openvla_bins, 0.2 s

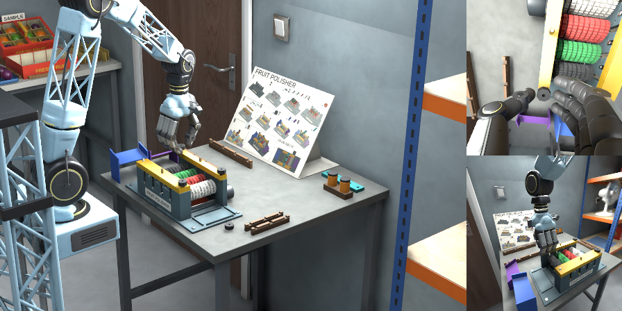R -170 -39 2501, 0 92 40, -76 26 -60, 33, tips 0 -29 176, 30 26 178, 0 27 178, -30 26 178. Base. Camera 1104, 0 -92 -40

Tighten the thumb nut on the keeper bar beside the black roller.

129 128 129 128 128 128 53 128 128 128 128 127 128 128 128 128 128 127 128 128 128 128
